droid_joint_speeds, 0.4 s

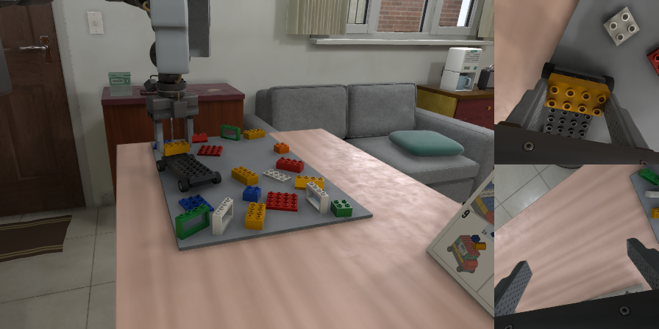R joints 146 2 -135 110 -33 41 -164, 457 -74 1161, 0 0 -100, 0 100 0, 110. L joints 104 73 -126 133 -70 -12 93, 326 428 900, 0 0 -100, 81 58 0, 62. Torso joints 766. Base. Camera 510 -375 1184, -1 92 -38, 100 2 2

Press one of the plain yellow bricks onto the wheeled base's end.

[0.00, 0.00, 0.00, 0.00, 0.00, 0.00, 0.00, 0.00, -0.04, 0.00, -0.01, -0.03, 0.04, -0.03, -0.06, 0.54, 0.000, 0.000, 0.000, 0.000]
